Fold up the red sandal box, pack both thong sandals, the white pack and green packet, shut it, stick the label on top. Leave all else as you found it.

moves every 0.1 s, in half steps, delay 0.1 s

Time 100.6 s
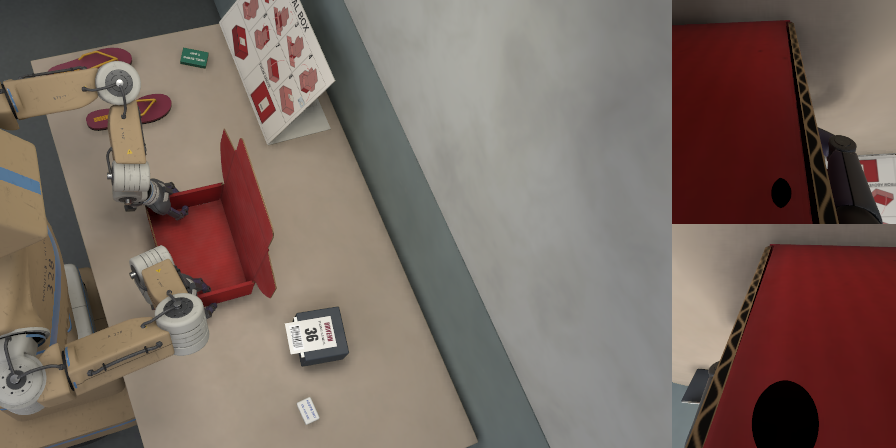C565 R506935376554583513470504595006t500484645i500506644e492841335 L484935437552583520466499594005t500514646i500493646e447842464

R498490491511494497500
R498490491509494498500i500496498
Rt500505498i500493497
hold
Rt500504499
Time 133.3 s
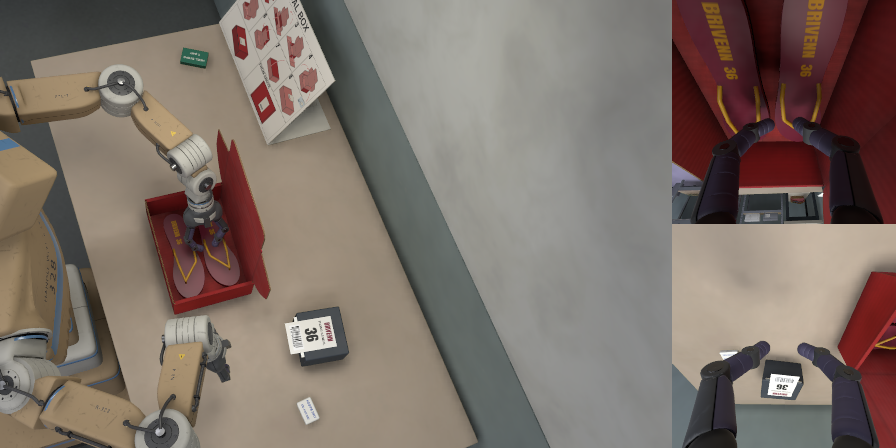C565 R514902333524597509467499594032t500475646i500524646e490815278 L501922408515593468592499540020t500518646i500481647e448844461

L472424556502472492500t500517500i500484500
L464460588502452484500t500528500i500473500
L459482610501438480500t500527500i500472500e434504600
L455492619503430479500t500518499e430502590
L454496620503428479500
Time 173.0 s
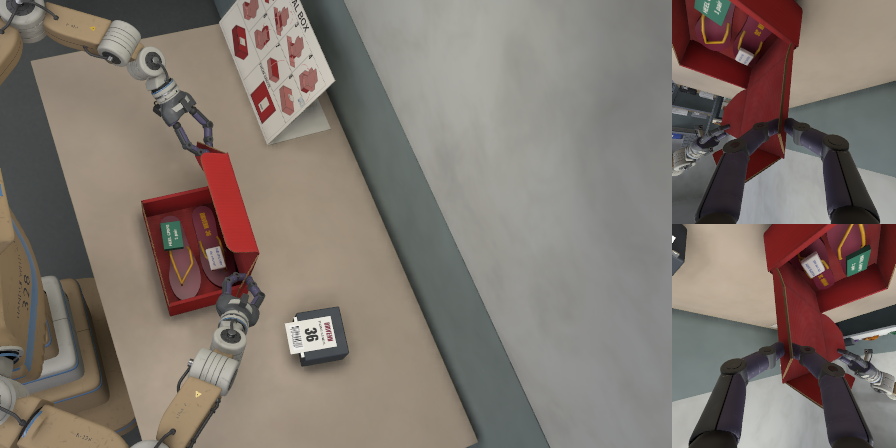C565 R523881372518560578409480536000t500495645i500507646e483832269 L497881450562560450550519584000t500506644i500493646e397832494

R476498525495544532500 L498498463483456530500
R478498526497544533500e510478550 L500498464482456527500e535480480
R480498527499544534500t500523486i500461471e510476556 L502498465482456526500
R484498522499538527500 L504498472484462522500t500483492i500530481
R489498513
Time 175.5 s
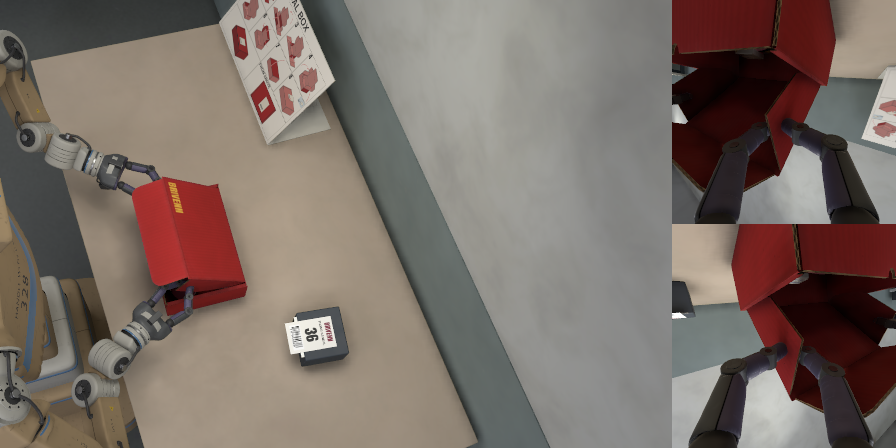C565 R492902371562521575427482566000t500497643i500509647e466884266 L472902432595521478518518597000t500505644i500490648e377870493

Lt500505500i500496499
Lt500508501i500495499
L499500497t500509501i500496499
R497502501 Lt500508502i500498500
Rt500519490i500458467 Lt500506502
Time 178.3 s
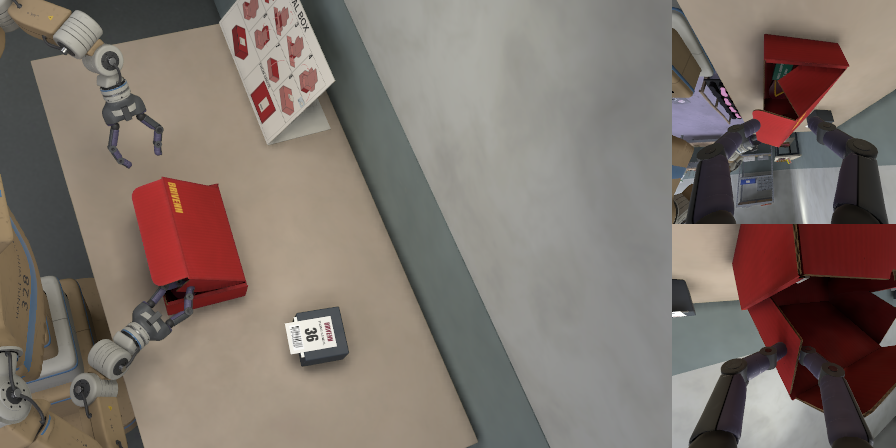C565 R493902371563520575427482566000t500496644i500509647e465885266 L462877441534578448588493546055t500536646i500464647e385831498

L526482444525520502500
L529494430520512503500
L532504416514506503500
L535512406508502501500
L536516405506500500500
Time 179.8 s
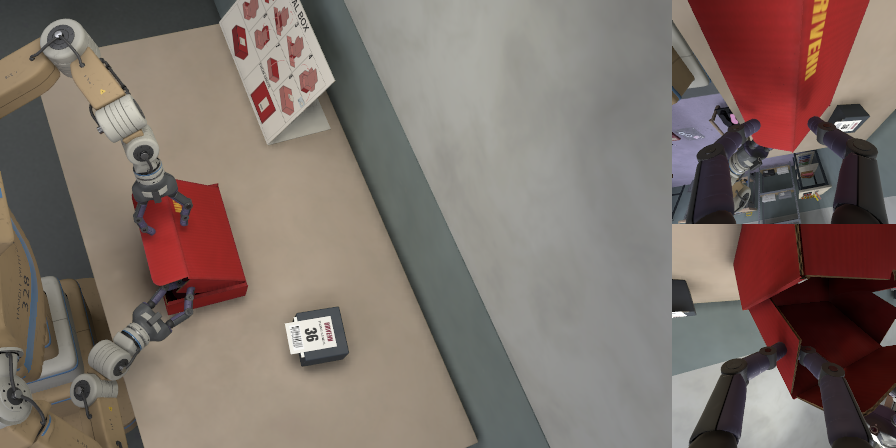C565 R493902371563520575427482566000t500496644i500509647e465885266 L479880401523590464594488532055t500536646i500464647e426818466

Rt500497500i500503500 L503528503495502515500
R492500504t500495500i500504499 L499528502
R492498504t500492501i500505499 L497518501
R492496504500502500500t500491501
R492498504t500492501i500502500
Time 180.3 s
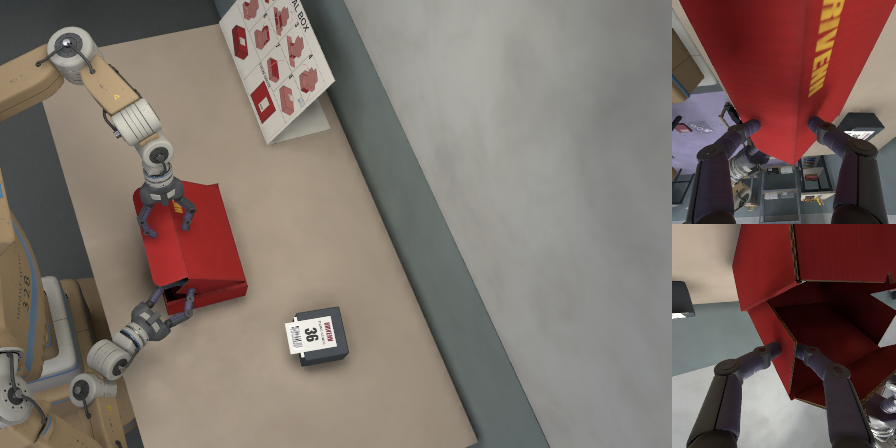C565 R492903371563521575427482566010t500488645i500514647e464886266 L480887401515591460595498531055t500536646i500464647e429822465

R493498502t500493501i500503500
R475494487502494501500i500504500
R453490471504486501500t500498500
R460492458504476508500t500488500i500515500
R481498451504466514500t500487500i500514500
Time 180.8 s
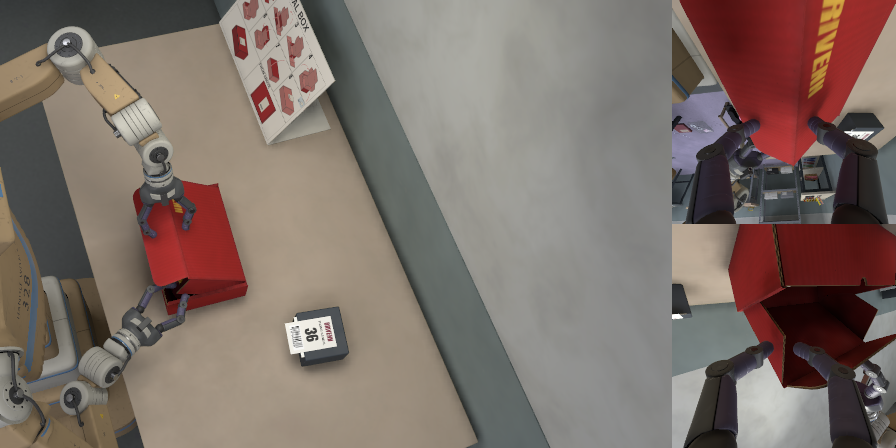C565 R485902368557520580423480560024t500479646i500519647e462885262 L479887401515591460595498531056t500536646i500464647e429822465

R507506451500460519500
R525512454495454521500 L497498501
R538514471484450515500
R546514491471450503500
R553512512461448490500e557444543
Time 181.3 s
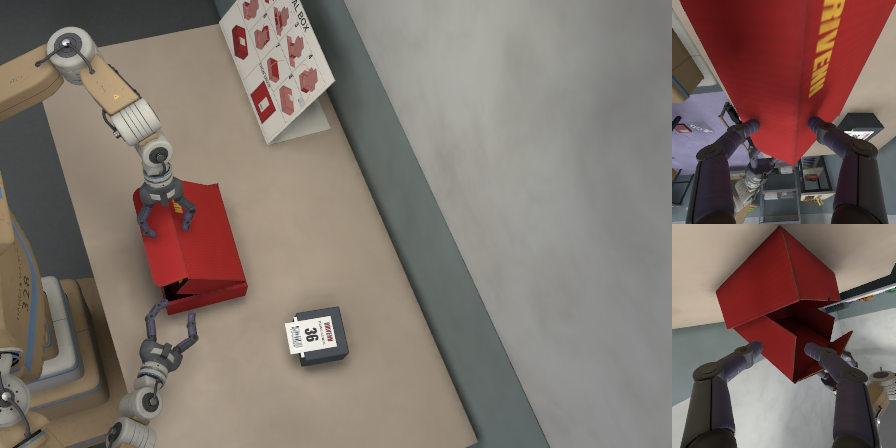C565 R489905358519531593409471528049t500467646i500532647e464858244 L479887401515591461595498531056t500537646i500464647e428822465

R554508528456448480500e573446575
R556506535454448475500e576444597
R553506536456450474500e573442617
R548506538458452475500 Li500501500
R542506538460454475500
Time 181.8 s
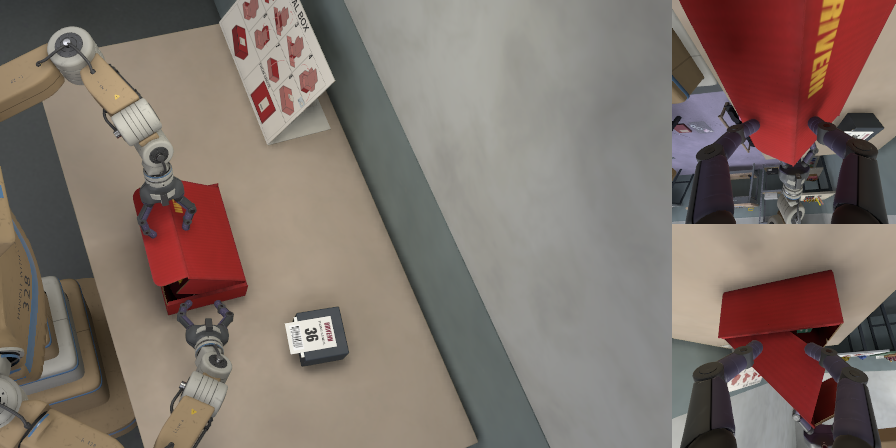C565 R503909365487565575401493488049t500467646i500533647e482843264 L480887401515591461595498531056t500537646i500463647e428822465

R525510538470468483500
R506516536484484490500
R496520524
R495520509499500497500 L496498499501502498500i500502499
R496514501 L500508500505502485500i500501500
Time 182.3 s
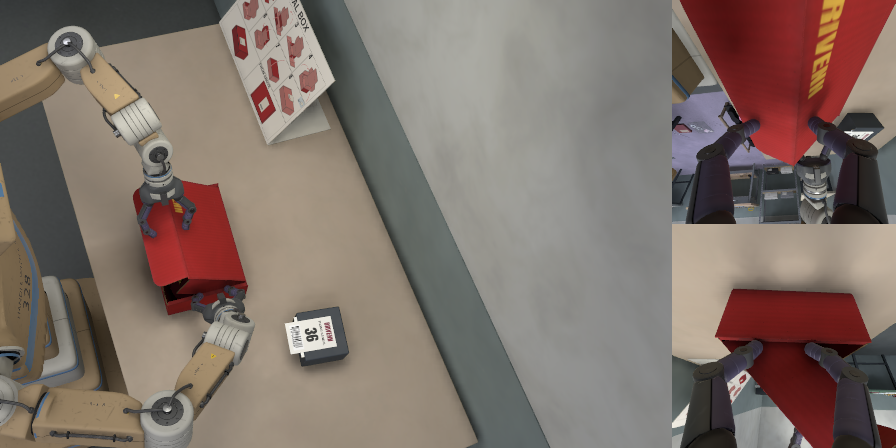C565 R508913373480578559405500469049t500467646i500532647e488836288 L479887401515591461595497531056t500537646i500464647e428822465

L504520501511500468500
Ri500501500 L507526505509498467500
L509528505507500475500
L509528503504500482500
Ri500501501 L506530502505500487500
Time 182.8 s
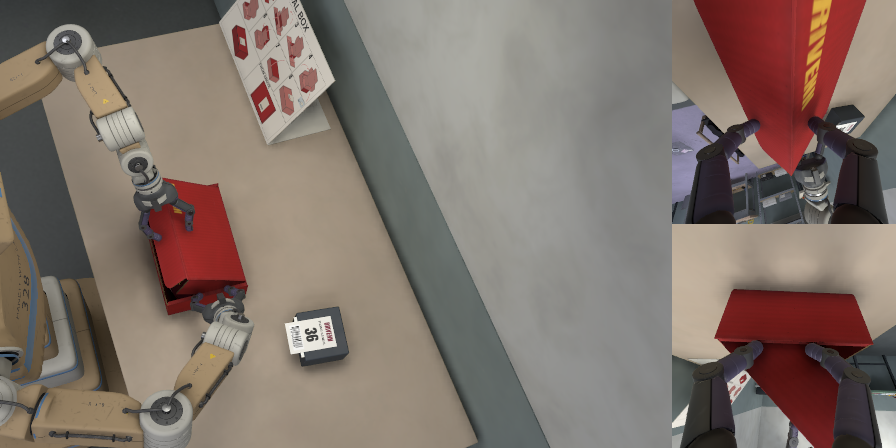C565 R508914373481578559405500469050t500467646i500533646e488837289 L482893402537587467591473530056t500537646i500463647e427827469

Rt500499500 L496534501506500483500i500501500
L486538497509500475500
R496508501 L482540496509500474500i500502500
Ri500500502 L482538496507500473500
L484534497507500475500i500503500
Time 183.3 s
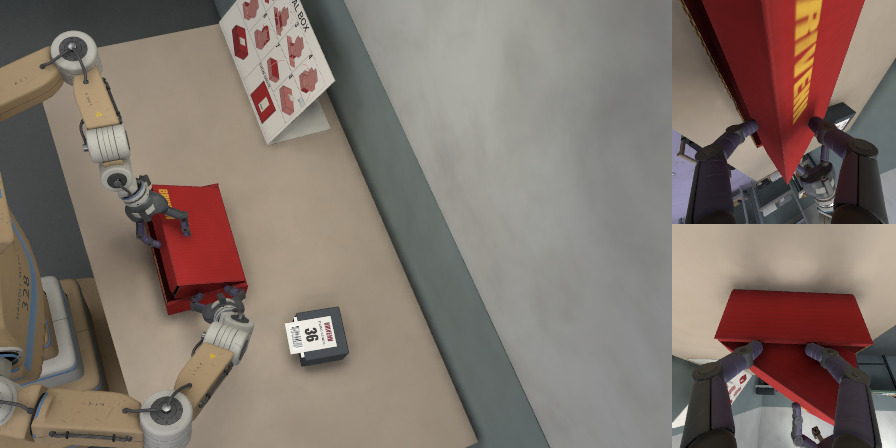C565 R508914373481578559405500469050t500467646i500533646e488837289 L480902402552581472585455527058t500537646i500462647e427832471

Ri500501502 L488530498507500479500i500504500e505526498
L492520497505500487500t500497500e503520497
Lt500494499i500509499e500514500
Rt500499501 L497502501501500498500t500493499
Li500509499
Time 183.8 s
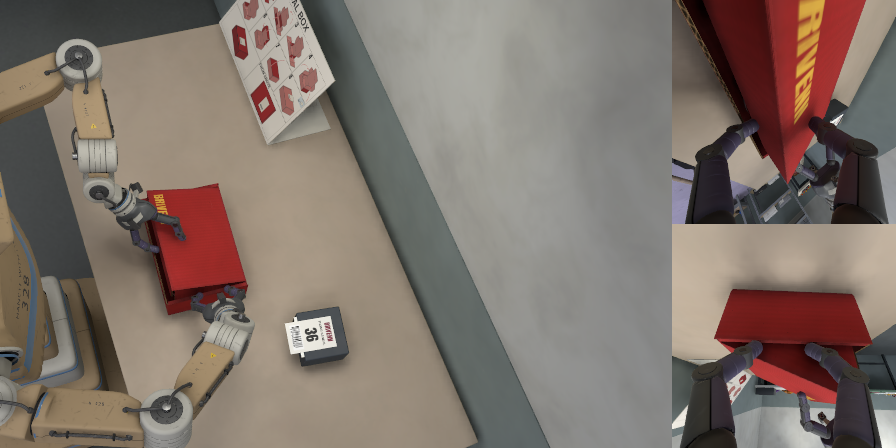C565 R508914373480578559405500469050t500466646i500533646e488837289 L478908401562575475579444525056t500537646i500463647e427839470

Lt500494499i500507499
Lt500496499i500505499
R498506499 L489506496495498515500t500498500i500502500
R501504498t500503500i500497501 L477516492490498535500t500501500i500499500
R505492487t500505500i500495500 L474522491488500540500t500502500i500497500
R508478471t500506500 L475524493487500536500t500502500i500496500
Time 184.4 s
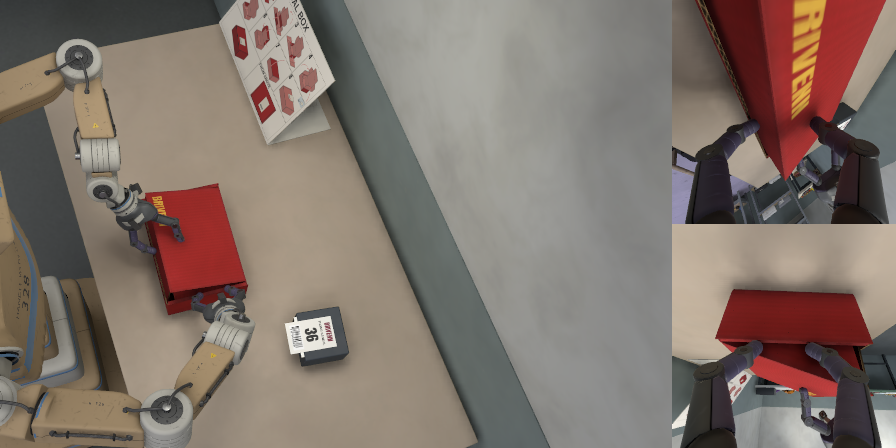C565 R508913373480578559405500469050t500467647i500534647e488836289 L476910400553580473584454528059t500539646i500464647e428838470

R510466461501498498500t500506499i500494499 L480524495491500526500i500496500
R509466457t500505500i500494500 L489520496495500515500
R512468453500500500500t500504499i500495499 L494518498497500509500
R512470455t500514496i500480494 L496518499497500508500
R506480470t500504499i500495499 L496512499t500497500
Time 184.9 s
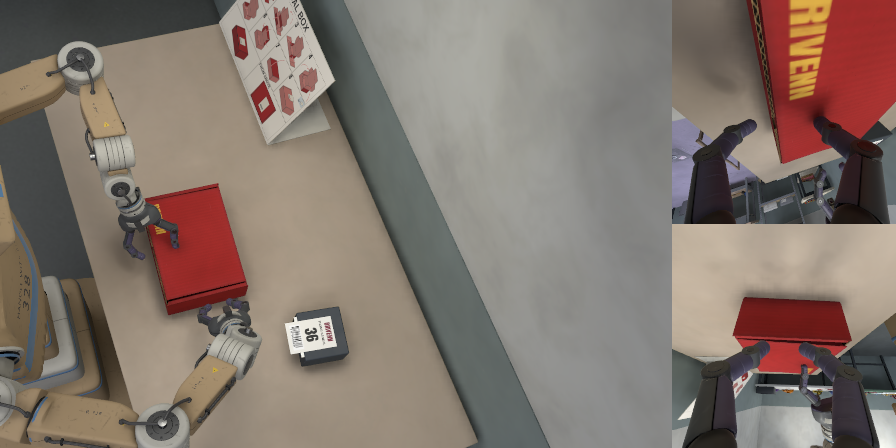C565 R511907363481579559405500468032t500476646i500525647e487832281 L472916399535588467592475531067t500543646i500459646e427841470

R501490490t500497501i500503501
L497502501t500496500
hold
R497498501499502502500t500502501i500498501 L497500501t500495500i500504500
R506498496505516517500t500504499i500495499 L497474508499496502500t500487500i500512500
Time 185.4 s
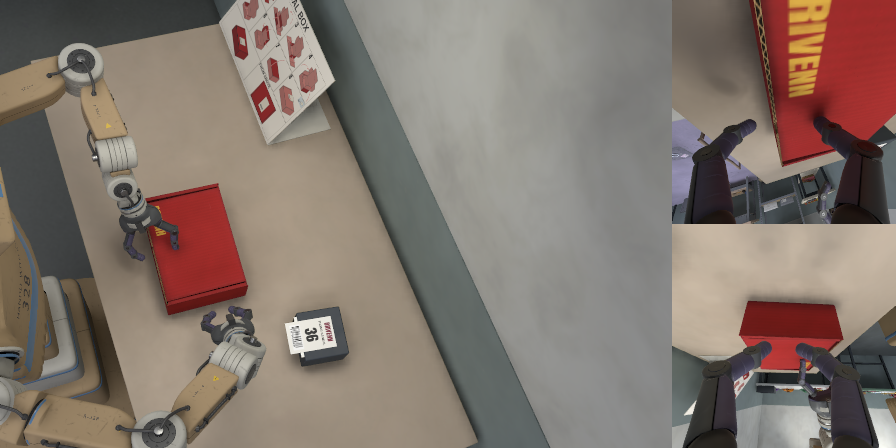C565 R513904359481579559405500468028t500477646i500522646e486830279 L472918399534588466592476531067t500543646i500459646e427842470

R519494490513534536500t500502500i500498500 L497440520499490504500t500488500i500512500e492456510
R525492483519544547500t500505499i500493498 L498432554494472504500t500488500i500512500e471452534
R525492483521546550500t500501501i500499501 L499446593489452507500t500488500i500512500e448468558
R524492485519546549500t500504499i500494499 L500460614487440508500t500495499i500507499
R524492487519546549500t500499500i500502501 L500464625487434508500t500497500i500502500
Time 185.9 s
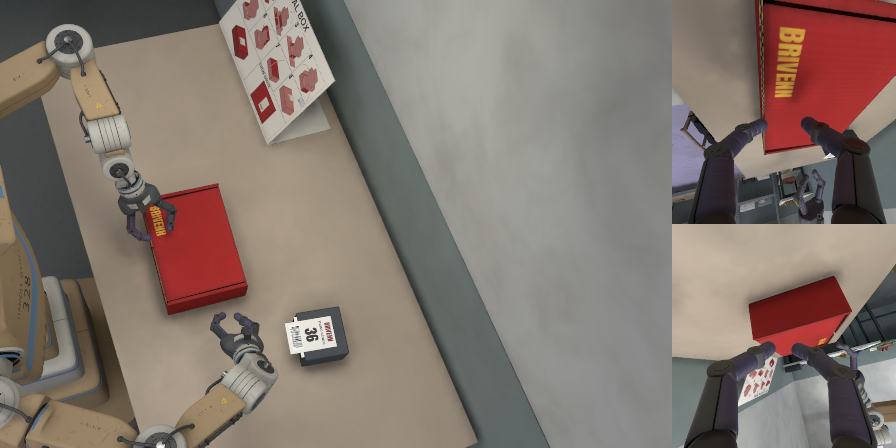C565 R518903356477564573404471495017t500482646i500516646e486839274 L472906410537588470584481550034t500526646i500475647e421834478

R522496487519546547500 L499472623487436506500t500495498i500506498
R524494485519546549500t500498501 L500478625487434506500t500487496i500517494
R522498485521546550500 L500484625487432508500t500499500i500502500
R522504487521546550500 L501490621487434508500t500494499i500509498
R522510485519546549500 L500494583492456506500t500505502i500492503
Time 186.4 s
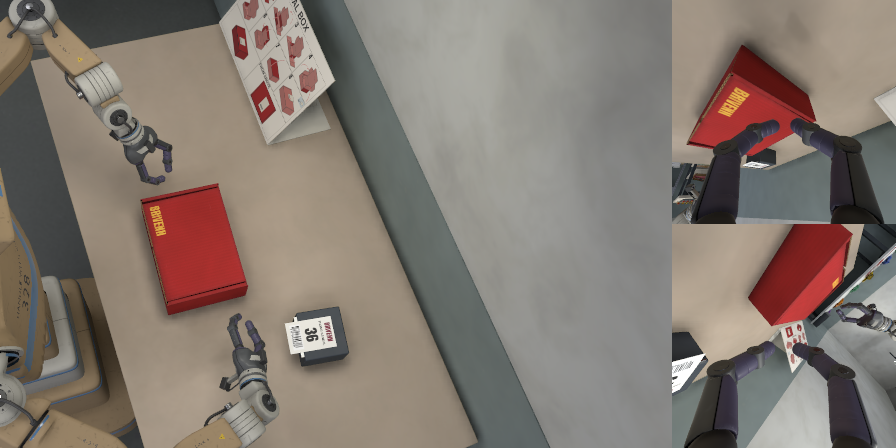C565 R526902353489540591433429523020t500481646i500518646e481853265 L473900445546588485539496592011t500516644i500488643e402833492

R522514485519546549500 Lt500504502
R522518487519546547500 L497498501
R522524487519546547500 L499498497i500497501
R522526487519548549500
R521526488521548550500e469546487
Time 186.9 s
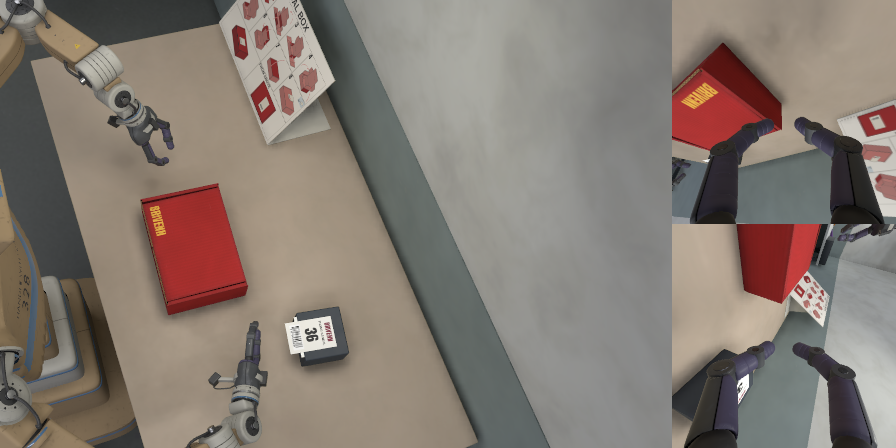C565 R533906349515525596484405527020t500481646i500518646e472868258 L473899456546588490520500598023t500521646i500480646e398833494

R521526488519546547500 Le506494496
R520526490519544547500
R513516492513532534500
hold
hold
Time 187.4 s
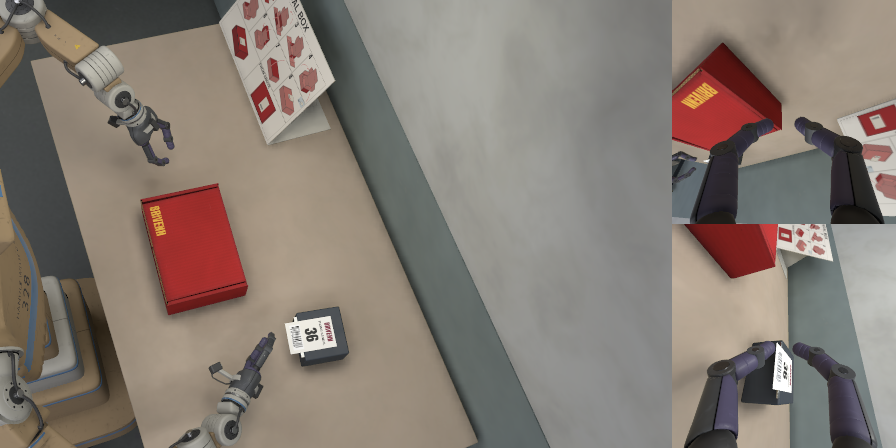C565 R540913346542522588533406508020t500481646i500518646e464877256 L473899456546588490521500598024t500521646i500480646e398832494

hold
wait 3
R499496502
L499498502
hold
hold
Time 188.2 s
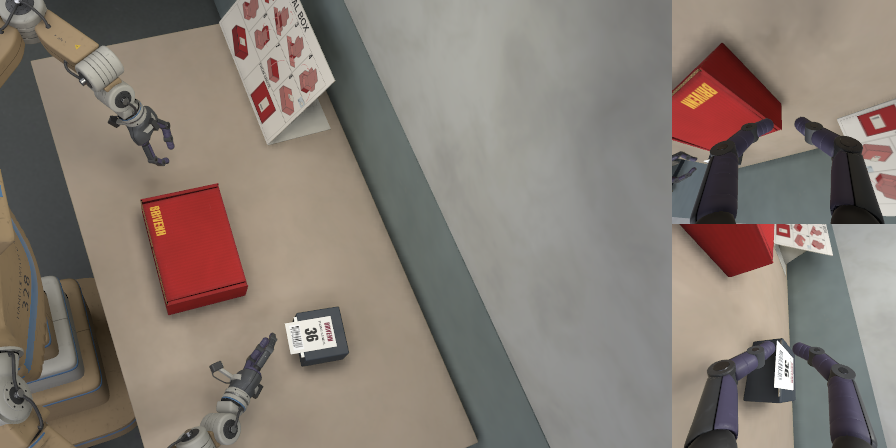C565 R540913346542522588533406507020t500481646i500518646e464878256 L473899456546588490521500598024t500521646i500480646e398832494

hold
R516518503
R536536506
R541532510 L498498499
R539520510500502500500
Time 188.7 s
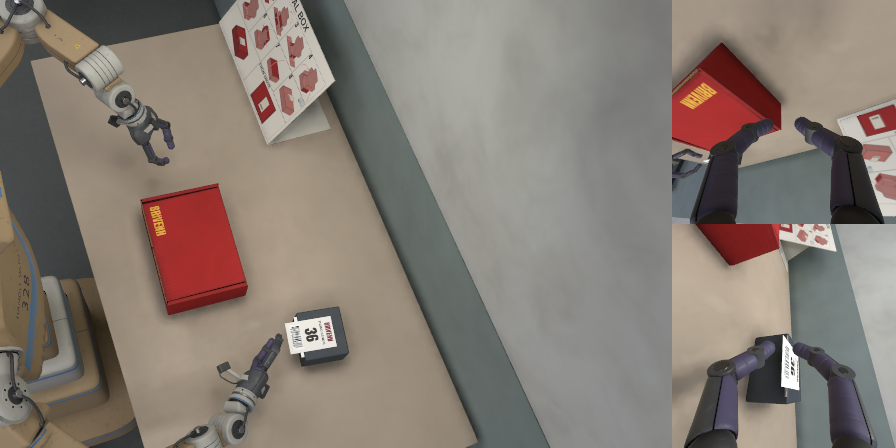C565 R545919347542522588533406507020t500481646i500518646e466879261 L474899456546588490521500598024t500521646i500480646e398832494

R540508508
R533500508
R520496505
hold
R498498499
